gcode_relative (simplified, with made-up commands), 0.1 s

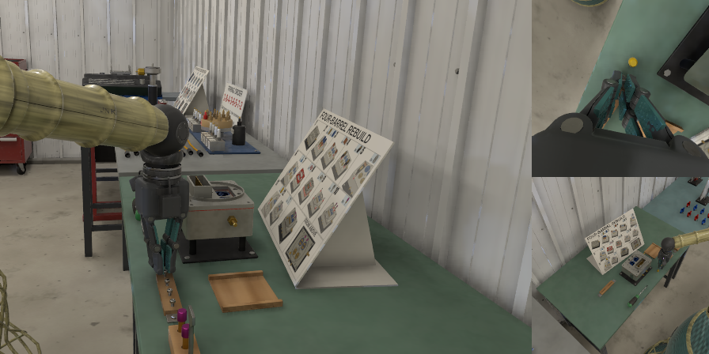R 524 -403 33, 0 -1 -100, 97 23 0, 8. Base. Camera 447 -1247 413, 29 92 -26, 96 -28 6

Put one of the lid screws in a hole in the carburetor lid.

G91 G1 X0.1 Y0.4 Z6.3 A0.0 B0.0 C0.0 S0.0
